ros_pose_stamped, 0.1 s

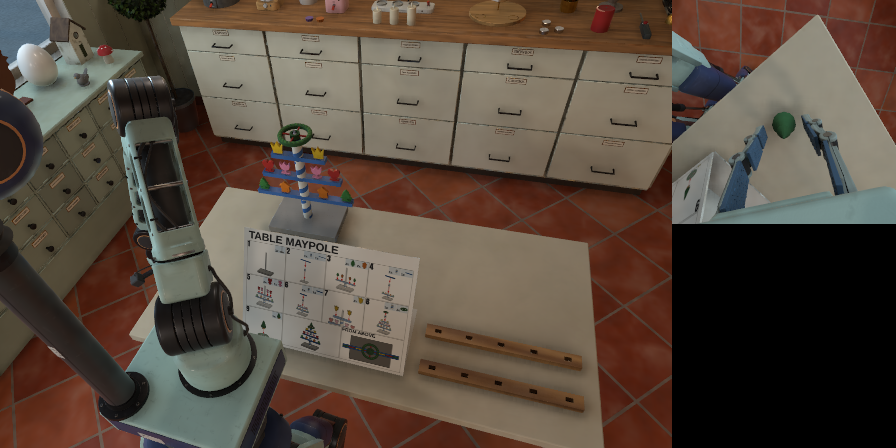R 244 251 53, 0 0 -100, 39 92 0, 63. Base. Camera -293 -397 1065, 64 25 -72, 29 -95 -8
pose: {position: {x: 0.2443, y: 0.2505, z: 0.0526}, orientation: {x: -0.199, y: -0.980, z: 0.002, w: 0.000}}
gripper: {position: 0.0628}
base: {forward: 0.0000, left: 0.0000, turn_left: 0.000}

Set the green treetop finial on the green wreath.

pose: {position: {x: 0.2451, y: 0.2506, z: 0.0345}, orientation: {x: -0.195, y: -0.981, z: 0.002, w: 0.000}}
base: {forward: 0.0000, left: 0.0001, turn_left: 0.000}
